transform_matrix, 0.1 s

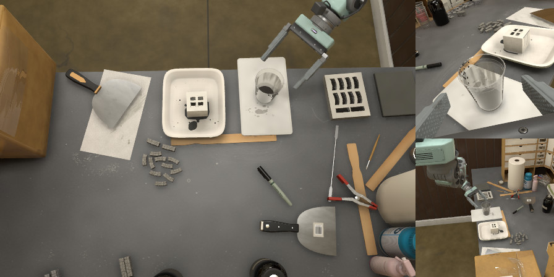R 309 377 96, 60 -63 -50, -72 -69 0, 110. Camera 746 178 981, -27 -1 -96, 1 100 -1
matrix: 0.347 -0.723 0.597 0.309 -0.362 -0.691 -0.626 0.377 0.865 0.001 -0.502 0.096; gripper: 0.110

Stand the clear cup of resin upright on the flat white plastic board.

matrix: 0.346 -0.723 0.598 0.285 -0.358 -0.691 -0.628 0.401 0.867 0.003 -0.498 0.131
